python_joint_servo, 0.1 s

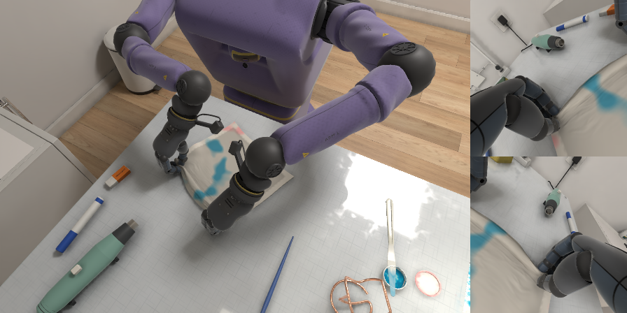R joints 111 -6 -80 71 46 -101 90, 676 58 772, 1 1 -100, 94 -35 1, 2, tips 17 29 106, 26 46 108, 7 46 108. L joints -43 142 57 83 97 -41 23, 745 229 772, 0 0 -100, -93 36 0, 3, tips 17 -30 106, 26 -48 107, 7 -48 107. Torso joints 68. Camera 904 383 1366, -45 -30 -84, -50 87 -5
right.servo_j([1.930, -0.103, -1.388, 1.238, 0.802, -1.764, 1.572])
right.gripper.move(0.002)
right.move_thumb(0.017, 0.029, 0.106)
right.move_index(0.026, 0.046, 0.108)
right.move_middle(0.007, 0.046, 0.108)
left.servo_j([-0.743, 2.475, 1.003, 1.449, 1.699, -0.717, 0.405])
left.gripper.move(0.003)
left.move_thumb(0.017, -0.030, 0.106)
left.move_index(0.026, -0.048, 0.107)
left.move_middle(0.007, -0.048, 0.107)
torso.move(0.068)

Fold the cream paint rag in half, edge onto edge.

right.servo_j([1.947, -0.098, -1.424, 1.246, 0.837, -1.748, 1.593])
right.gripper.move(0.000)
right.move_thumb(0.019, 0.049, 0.098)
right.move_index(0.026, 0.030, 0.099)
right.move_middle(0.007, 0.036, 0.103)
left.servo_j([-0.742, 2.469, 0.999, 1.458, 1.695, -0.715, 0.409])
left.gripper.move(0.000)
left.move_thumb(0.017, -0.035, 0.106)
left.move_index(0.026, -0.042, 0.107)
left.move_middle(0.007, -0.042, 0.107)
